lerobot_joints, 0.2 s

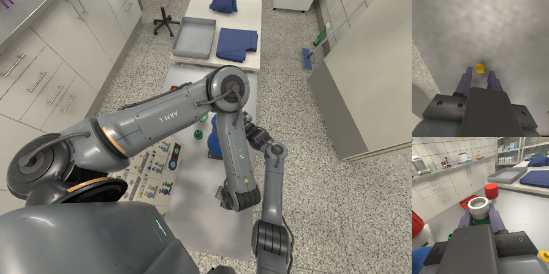R joints 38 -11 -36 53 -52 3 9, 516 273 923, 6 99 -14, 100 -6 0, 38. L joints 92 -5 -128 112 -53 -12 47, 269 -10 777, 0 0 -100, -41 91 0, 38. Torso joints 399. Base. Head 49 67. Camera 198 44 1507, 25 29 -92, 76 -65 0
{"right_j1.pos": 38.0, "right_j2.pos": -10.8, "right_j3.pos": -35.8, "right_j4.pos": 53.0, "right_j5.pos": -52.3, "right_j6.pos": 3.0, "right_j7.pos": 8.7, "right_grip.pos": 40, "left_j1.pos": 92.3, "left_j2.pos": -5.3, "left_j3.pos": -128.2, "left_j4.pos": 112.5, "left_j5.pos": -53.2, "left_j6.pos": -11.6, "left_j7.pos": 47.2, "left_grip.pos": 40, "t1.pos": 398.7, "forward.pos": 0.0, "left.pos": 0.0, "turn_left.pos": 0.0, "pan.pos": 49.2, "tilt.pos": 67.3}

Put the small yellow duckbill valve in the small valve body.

{"right_j1.pos": 38.0, "right_j2.pos": -10.8, "right_j3.pos": -35.9, "right_j4.pos": 53.0, "right_j5.pos": -52.2, "right_j6.pos": 3.0, "right_j7.pos": 8.6, "right_grip.pos": 0, "left_j1.pos": 91.4, "left_j2.pos": -5.5, "left_j3.pos": -128.8, "left_j4.pos": 111.6, "left_j5.pos": -52.8, "left_j6.pos": -12.1, "left_j7.pos": 46.7, "left_grip.pos": 40, "t1.pos": 398.7, "forward.pos": 0.0, "left.pos": 0.0, "turn_left.pos": 0.0, "pan.pos": 49.1, "tilt.pos": 67.3}
